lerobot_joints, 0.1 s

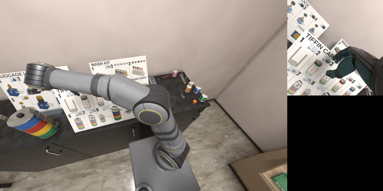R joints -34 20 31 72 -48 74 73, 410 368 291, 8 3 -100, 99 -6 8, 36, tips 13 15 105, 18 64 105, 3 63 106. Torso joints 499. Base. Head -15 50. Camera 13 140 642, 62 -16 -77, -26 -97 0
{"j1.pos": -34.2, "j2.pos": 19.7, "j3.pos": 30.9, "j4.pos": 72.1, "j5.pos": -48.5, "j6.pos": 74.0, "j7.pos": 73.1, "grip.pos": 45, "thumb_x.pos": 12.8, "thumb_y.pos": 14.7, "thumb_z.pos": 104.9, "index_x.pos": 17.7, "index_y.pos": 63.8, "index_z.pos": 105.2, "middle_x.pos": 3.3, "middle_y.pos": 63.2, "middle_z.pos": 105.5, "t1.pos": 499.4, "forward.pos": 0.0, "left.pos": 0.0, "turn_left.pos": 0.0, "pan.pos": -14.9, "tilt.pos": 50.4}

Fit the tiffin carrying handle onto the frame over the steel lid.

{"j1.pos": -34.2, "j2.pos": 19.8, "j3.pos": 30.9, "j4.pos": 72.0, "j5.pos": -48.5, "j6.pos": 74.0, "j7.pos": 73.1, "grip.pos": 45, "thumb_x.pos": 12.8, "thumb_y.pos": 14.7, "thumb_z.pos": 104.9, "index_x.pos": 17.6, "index_y.pos": 63.8, "index_z.pos": 105.1, "middle_x.pos": 3.3, "middle_y.pos": 63.3, "middle_z.pos": 105.5, "t1.pos": 499.4, "forward.pos": 2.4, "left.pos": -55.3, "turn_left.pos": -0.1, "pan.pos": -14.9, "tilt.pos": 50.4}
